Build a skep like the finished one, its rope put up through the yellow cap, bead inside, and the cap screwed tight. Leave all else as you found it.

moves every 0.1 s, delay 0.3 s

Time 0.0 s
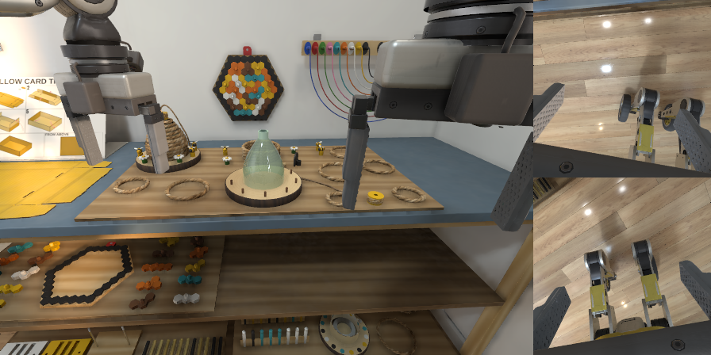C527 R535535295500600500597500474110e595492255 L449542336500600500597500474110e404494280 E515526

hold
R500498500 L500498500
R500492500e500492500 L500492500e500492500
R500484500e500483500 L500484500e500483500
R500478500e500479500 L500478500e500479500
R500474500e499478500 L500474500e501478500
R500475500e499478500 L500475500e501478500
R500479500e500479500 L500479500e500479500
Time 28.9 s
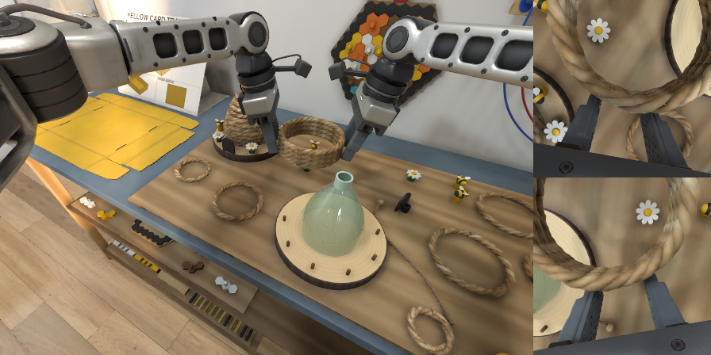C543 R544579354476597504516500599041e587521287 L507579361524597497484500401040e440525314 E510542

R501474466 L510474465
R502481461500501502500 L511481461500502499500
R502489459 L511489458
R502497458500501501500e525495473 L511497457499502498500e491492495
R502502462e521496475 L510502461499502498500
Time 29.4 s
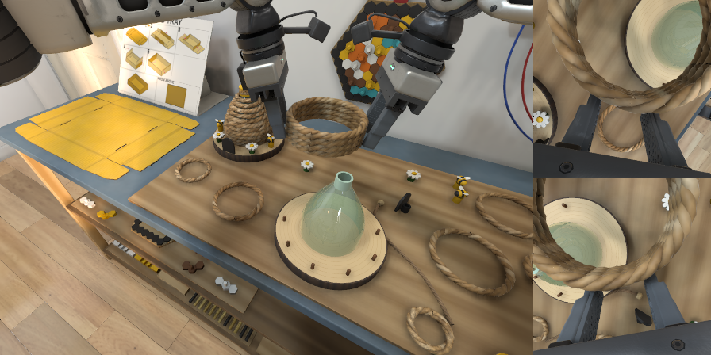C543 R546562339476597505518500598041e599511276 L510562346524597496483500401040e434515311 E510542

R500503469500501502500 L509503468499502498500
R499502480 L507502479
L505500489
L504499496
R496499500
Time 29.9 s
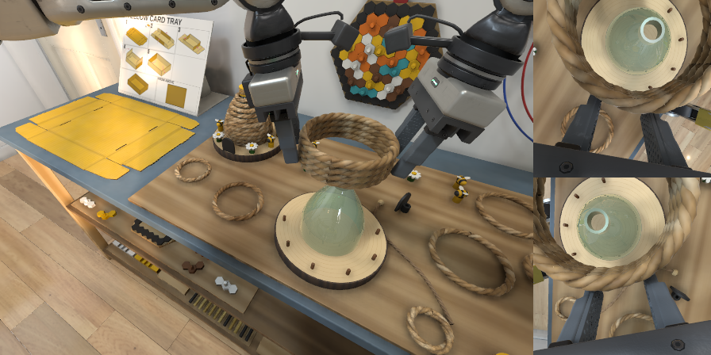C543 R549561318476597505520500598041e612508263 L513561326524597496481500402040e430510309 E510542

hold
R496503500 L504503498
R496514501 L504515498
R496526501 L504526498
R496533501e502511504 L504533499
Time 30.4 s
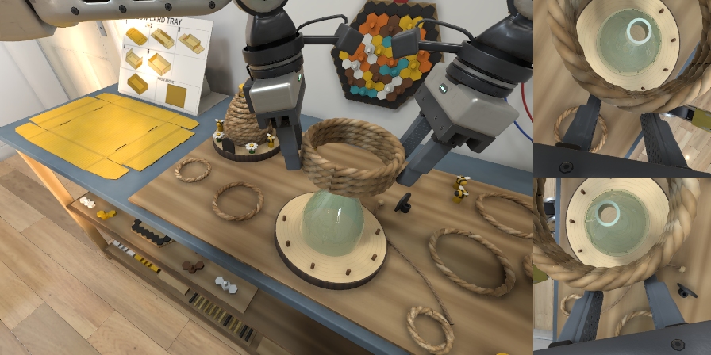C543 R549561316476597505520500598041e613509262 L513561324524597495480500402040e430510309 E510542

R496534501e501512505 L504534499
R496532500e501513505 L504532498
R496529500e500511505 L504530498
R496526500e499510505 L504527498
R496524501e499510505 L504524498
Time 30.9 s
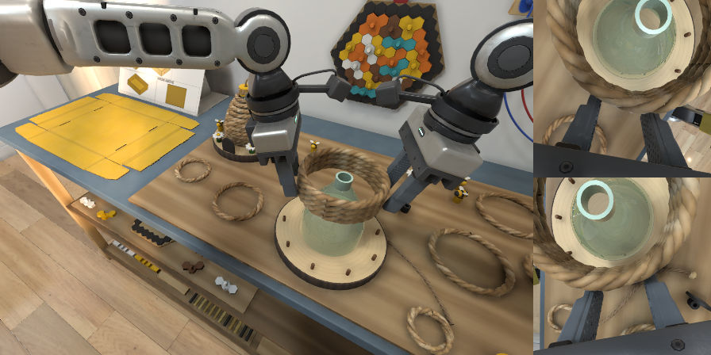C543 R549577316476597505520500598041e614514263 L513577324524597495480500402040e430517311 E510542

R496522501 L504521498
R496520501 L504519498
R496519501 L504519499
R495519502 L503519500e505507502
R495519502 L503518500
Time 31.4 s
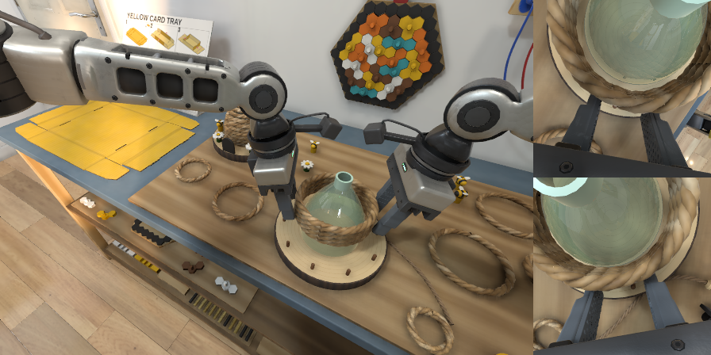C543 R549590316476597505520500598041e614519266 L513591324524597495480500402040e430523312 E510542

R495515502 L503514500
R495508502 L503508499
R496502501 L502502500
R500500501 L499500501
R502500500 L496500501
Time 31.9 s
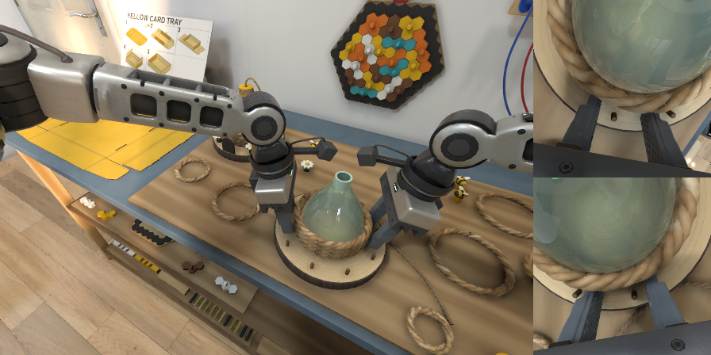C543 R549600316476597504520501598041e613524267 L513600324524597494480499402040e431528313 E510542

L496500501
hold
R501500500
hold
R501498500500500500493 L499496500500500500511
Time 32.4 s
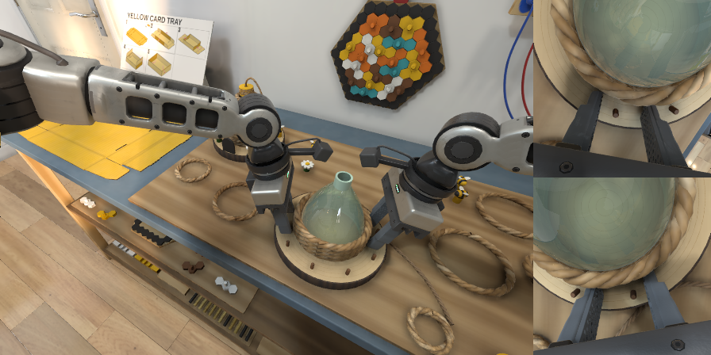C543 R550600316475597505520500598041e614524266 L512600324525597495480500402040e430528313 E510542

R502490499 L497486500
R504481498500501500500e503489493 L498475504500497500500
R509474496500505499500 L501468515500488500500
R517474491499510497500 L507468529500478499500e507483499
R529481482497519494500 L513476541500467499500e517484501
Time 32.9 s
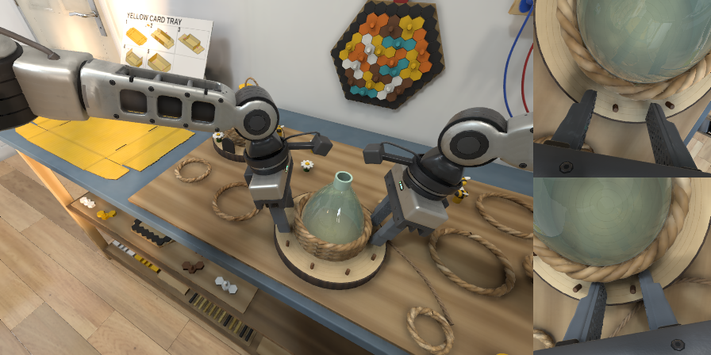C543 R551595316475597505521500598034e615522265 L512594325526597495481500402051e429526312 E510542

R538489475496528492500 L517487549500459499500e526489503
R541494472495532491500 L519498552501456498500e531495504
R541496472494533491500 L518505552502457498500e537502505
R537497474493530493500 L516512548501460499500e539507503
R531498477494524494500 L513515542501465499500e539510502
